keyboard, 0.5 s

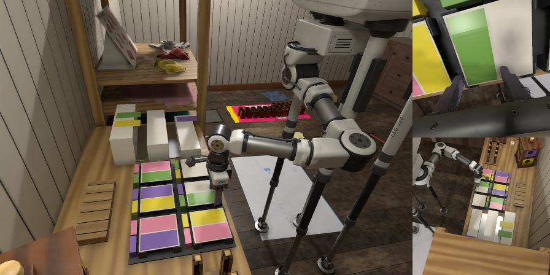R 53 613 586, -1 100 0, -20 0 98, 62. Base. Camera 659, 2 55 83, 100 -4 0

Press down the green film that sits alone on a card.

> a4 r8 w27 i3
